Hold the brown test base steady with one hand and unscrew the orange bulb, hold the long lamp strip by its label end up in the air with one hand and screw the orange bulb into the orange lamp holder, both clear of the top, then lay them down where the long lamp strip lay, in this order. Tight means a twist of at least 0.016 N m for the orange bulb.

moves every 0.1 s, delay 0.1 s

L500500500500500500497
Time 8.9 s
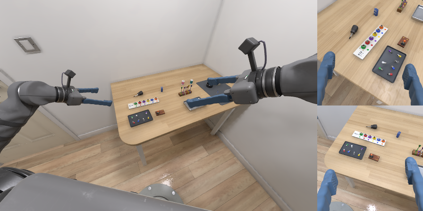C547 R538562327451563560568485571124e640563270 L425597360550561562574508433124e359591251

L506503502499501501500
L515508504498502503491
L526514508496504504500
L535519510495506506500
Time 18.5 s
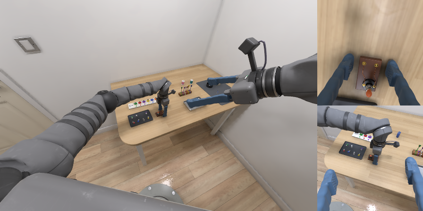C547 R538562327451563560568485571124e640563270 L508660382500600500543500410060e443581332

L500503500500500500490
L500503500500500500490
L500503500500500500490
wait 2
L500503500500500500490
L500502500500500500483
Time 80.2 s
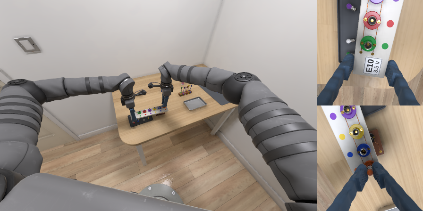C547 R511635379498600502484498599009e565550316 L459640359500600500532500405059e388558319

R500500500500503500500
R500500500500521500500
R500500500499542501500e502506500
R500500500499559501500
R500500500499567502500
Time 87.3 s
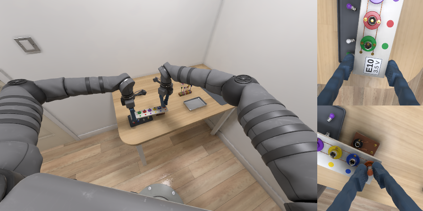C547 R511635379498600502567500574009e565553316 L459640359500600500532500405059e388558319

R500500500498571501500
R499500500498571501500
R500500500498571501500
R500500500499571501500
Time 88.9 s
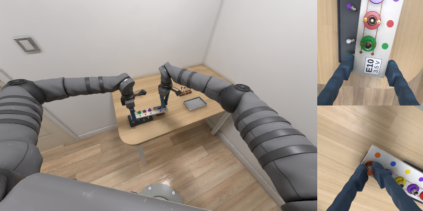C547 R511635379498600502440500420009e567561316 L459640359500600500532500405059e388558319

R500500500
R500500500500506500500
hold
R500500500
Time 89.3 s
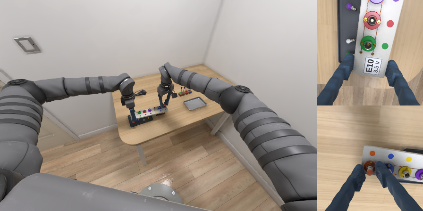C547 R511635379498600502420499439019e567562315 L459640359500600500532500405059e388558319

hold
hold
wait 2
R500500500500478500500
R500500500501457499500
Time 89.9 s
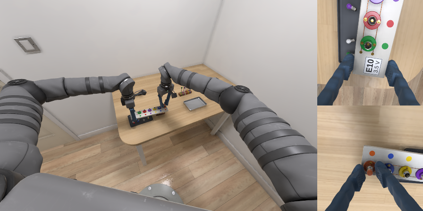C547 R511635379498600502420500440019e567562315 L459640359500600500532500405059e388558319

R500500500501439499500
R500500500501432499500
R500500500501430499500
R500500500501429499500
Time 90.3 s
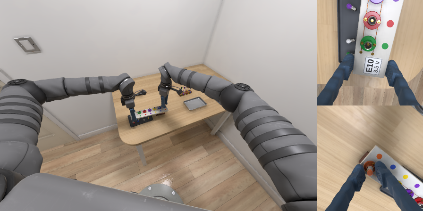C547 R511635379498600502470501405019e567560316 L459640359500600500532500405059e388558319

R500499500502429499500
R500499500502429499500
R500500499502429499500
R500500500502429498500
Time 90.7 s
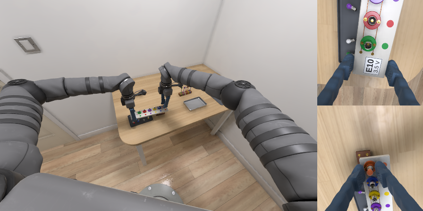C547 R511635379498600502544503410019e566558316 L459640359500600500532500405059e388558319

R500500500502429498500
R500500500501428498500
R500500500501428499500
R500499500501428499500
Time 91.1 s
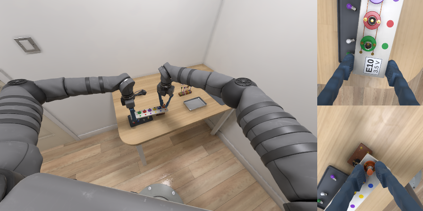C547 R511635379498600502594502466019e566555316 L459640359500600500532500405059e388558319

R500499500501429499500
R500499500502429499500
R500500500502429499500
R500500500502428499500
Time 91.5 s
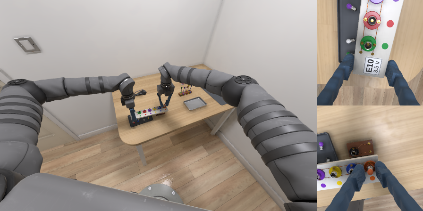C547 R511635379498600502591501541019e565553316 L459640359500600500532500405059e388558319

R500500500501428498500
R500500500501429498500
R500499500501429499500
R500500500501432499500
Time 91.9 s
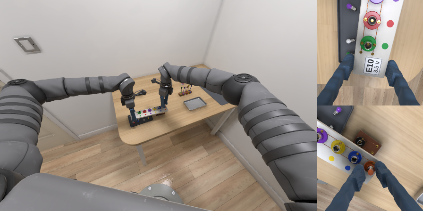C547 R510635379498600502537499593019e565552316 L459640359500600500532500405059e388558319

R500500500501450499500
R500500500
R500500500500487500500
R501500500500496500488
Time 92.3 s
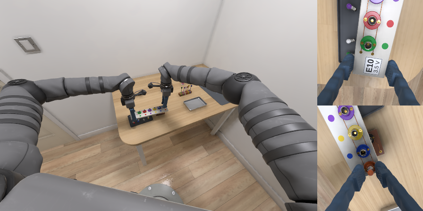C547 R511635379498600502487498599019e565550316 L459640359500600500532500405059e388558319

hold
R500500500500500500500
hold
R500500500500503500500
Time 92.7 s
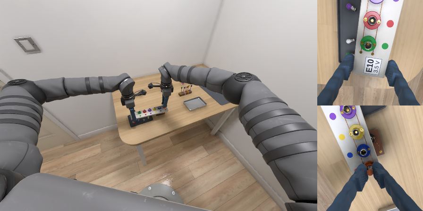C547 R511635379498600502484498599009e565550316 L459640359500600500532500405059e388558319

R500500500500521500500
R500500500499542501500e502506500
R500500500499559501500
R500500500499567502500
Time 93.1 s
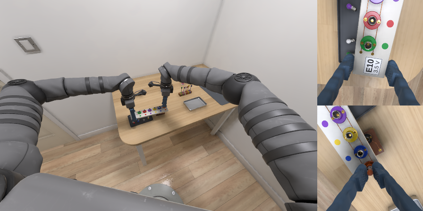C547 R511635379498600502509498600009e565551316 L459640359500600500532500405059e388558319

R500500500499569501500
R500500500499570501500
R500500500499571501500
R500500500499571502500
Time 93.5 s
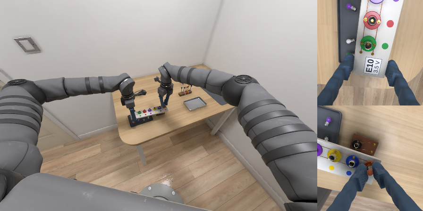C547 R511635379498600502574500567009e565553316 L459640359500600500532500405059e388558319

R500500500499571502500
R500500500499571502500
R499500500498571502500
R499500500498571501500
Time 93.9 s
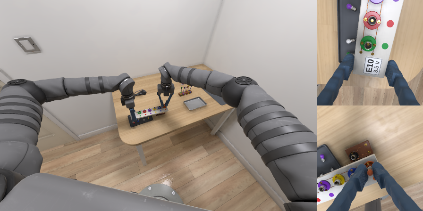C547 R511635379498600502600502498009e566554316 L459640359500600500532500405059e388558319

R500499500498571501500
R499499500499571501500
R500500499499571501500
R500500499499571502500
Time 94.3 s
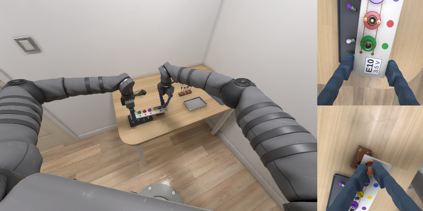C547 R511635379498600502571502429009e566556316 L459640359500600500532500405059e388558319

R500500500499572502500e503511499
R500500500498572502500
R500499500498572502500
R500500500498571501500
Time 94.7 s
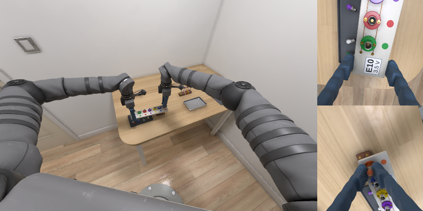C547 R511635379498600502502502400009e567558316 L459640359501600500532500405059e387558318

R500500500498571501500
R500500500499568501500
R500499500499550501500
hold
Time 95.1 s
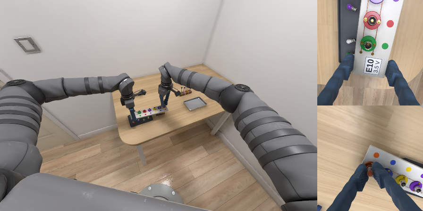C547 R511635379498600502433500425008e567561316 L459640359501600500532500405059e387558318

R500499500500513500500
hold
hold
hold
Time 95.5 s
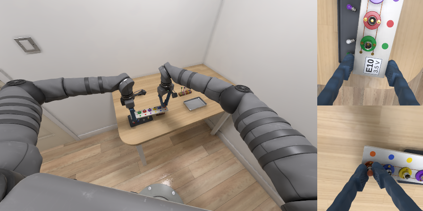C547 R511635379498600502421500438008e567562315 L459640359501600500532500405059e387558318

hold
R500500500500500500516
hold
hold
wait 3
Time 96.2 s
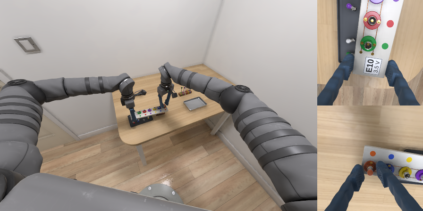C547 R511635379498600502421500438024e567562316 L459640359500600500532500405059e388558319

R500499500
R500494500
R500488500
R503480497502500501500
R506474493504500503504 L500500502
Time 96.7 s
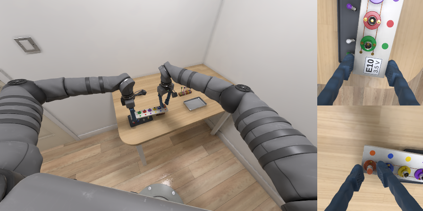C547 R511634379498600502421500438024e567561316 L459640359500600500532500405059e388558319

R514472485508500505500 L497503509
R521472476513500508507 L493507519
R527474468516500510500e584520475 L487512534
R530475464518500511504e582544466 L483517546
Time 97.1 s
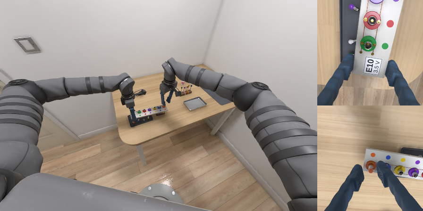C547 R514626376494599510421501438031e580558314 L458641361500600500532500405059e388559319

R532474463519500511500e573561458 L479520554
R533473464520501511504e564564452 L477521558
R535473464521501511500e556561447 L477521559
R534474465520501511500e549554445 L477521558
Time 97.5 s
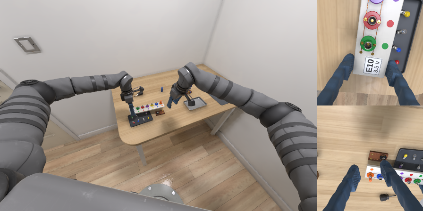C547 R523618364482594529421504438039e604573303 L452647376500600499532499405059e393561322

R529479470517501509500e539542451 L478522555
R522484477513500507500e527530461 L481521549
R514491486e516518476 L485522537
L491521524
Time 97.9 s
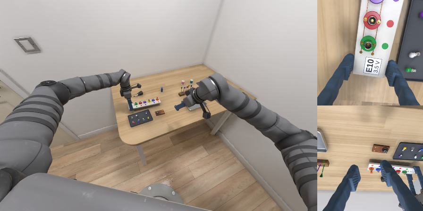C547 R532610354473584547420508440039e618587287 L446653394500600499532498405059e402565327

L495517513
L498513506
hold
hold
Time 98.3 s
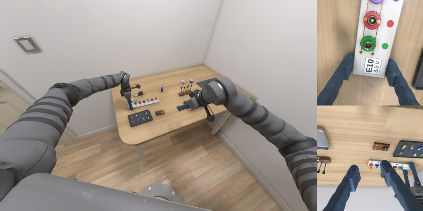C547 R534609353472582550420508440039e620590284 L443659400500600500532500405059e408569328

L500502500500499501500
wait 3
L500502500500499501517
hold
hold
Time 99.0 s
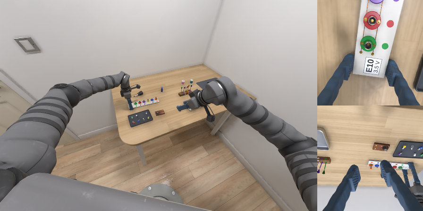C547 R534609353472582550420508440039e620590284 L443660400501600500532500405059e408569328

hold
hold
hold
L501501498
L501496498
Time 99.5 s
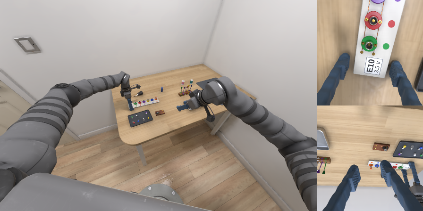C547 R534609353472582550420508440039e620590284 L443660400500600500532500405076e408569329

L500489498
L499478498501500500500
L496470496503500499503
L491468489508500498503
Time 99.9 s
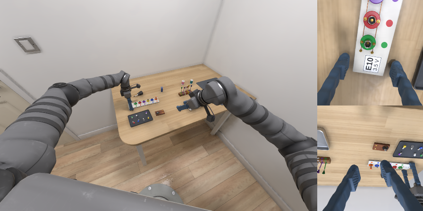C547 R534609353472582550420508440039e620590284 L443657400500600500532500405076e407568328

L486470481513500496504
L481473473518500494500
L477475467521500493503
L476476464523500492500
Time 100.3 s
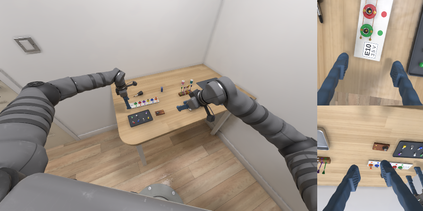C547 R534609353471582549420508440039e620590284 L440648395503599512533511406080e391563321

L476476463524501492500
L476475462524501491500
L477476463524501492503
L481479468520501493500
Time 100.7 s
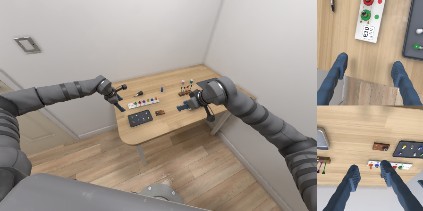C547 R534609353471582549420508440039e620590284 L432641384510592537534532412082e370561301

L486484475515501494500
L492490485
L496495492504500498500
hold
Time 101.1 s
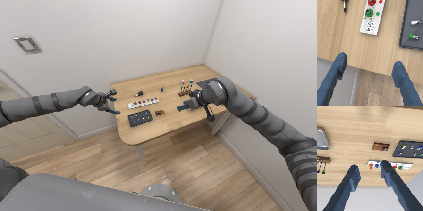C547 R534609353471582550420508440039e620590284 L426635376516583554536546419085e359559283

hold
hold
hold
hold
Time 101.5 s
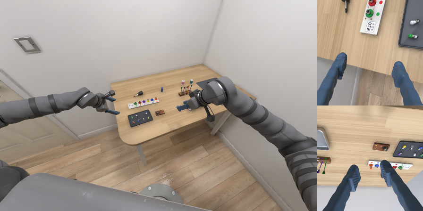C547 R534609353472582550420508440039e620590284 L426634375517582555537546419085e358559282

hold
hold
hold
hold
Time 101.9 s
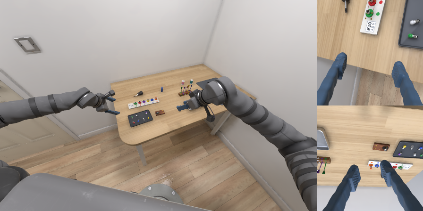C547 R534609353472582550420508440039e620590284 L426634375517582555537546419085e358559282

hold
hold
hold
hold
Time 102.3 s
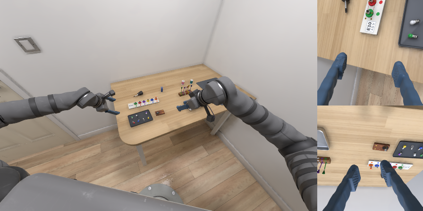C547 R534609353472582550420508440039e620590284 L426634375517582555537546419085e358559282

done
